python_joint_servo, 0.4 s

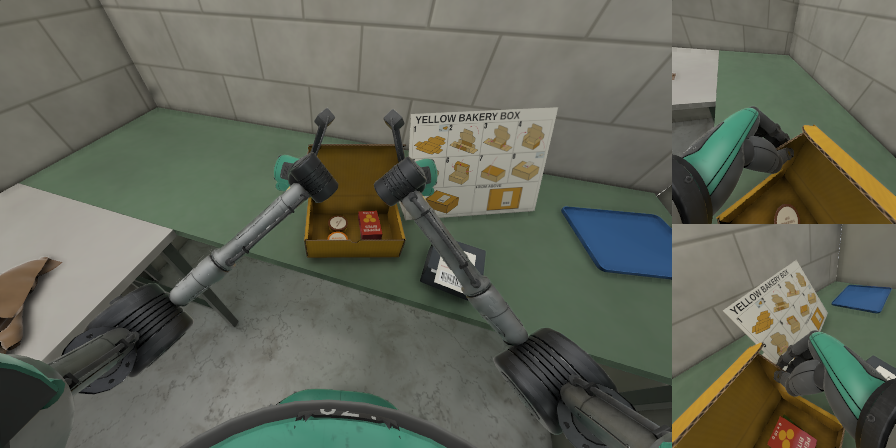R joints 31 13 -36 104 -23 -89 117, 592 -120 200, 70 24 -67, 33 -94 1, 0, tips 18 42 123, 22 54 125, 2 51 124, -12 51 119, -27 50 109. L joints 36 17 -43 102 -18 -94 124, 589 118 196, 69 -22 -69, -30 -95 -1, 0, tips 16 -40 123, 21 -53 126, 3 -51 124, -12 -49 119, -27 -49 110. Torso joints 316. Base. Head 4 46. Camera 103 7 568, 65 5 -76, 7 -100 0
right.servo_j([0.538, 0.223, -0.624, 1.808, -0.406, -1.549, 2.047])
right.gripper.move(0.000)
right.move_thumb(0.018, 0.042, 0.123)
right.move_index(0.022, 0.054, 0.125)
right.move_middle(0.002, 0.051, 0.124)
right.move_ring(-0.012, 0.051, 0.119)
right.move_little(-0.027, 0.050, 0.109)
left.servo_j([0.636, 0.300, -0.752, 1.787, -0.315, -1.635, 2.165])
left.gripper.move(0.000)
left.move_thumb(0.016, -0.040, 0.123)
left.move_index(0.021, -0.053, 0.126)
left.move_middle(0.003, -0.051, 0.124)
left.move_ring(-0.012, -0.049, 0.119)
left.move_little(-0.027, -0.049, 0.110)
torso.move(0.316)
base.move(0.000, 0.000, 0.000)
head.move(0.071, 0.802)

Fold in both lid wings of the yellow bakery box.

right.servo_j([0.374, 0.294, -0.701, 1.895, -0.570, -1.418, 2.304])
right.move_thumb(0.021, 0.080, 0.100)
right.move_index(0.019, 0.030, 0.112)
right.move_middle(0.005, 0.040, 0.118)
right.move_ring(-0.012, 0.051, 0.120)
right.move_little(-0.027, 0.051, 0.109)
left.servo_j([0.480, 0.356, -0.831, 1.881, -0.504, -1.526, 2.402])
left.move_thumb(0.021, -0.077, 0.101)
left.move_index(0.018, -0.023, 0.109)
left.move_middle(0.004, -0.044, 0.121)
left.move_ring(-0.011, -0.049, 0.119)
head.move(0.069, 0.802)
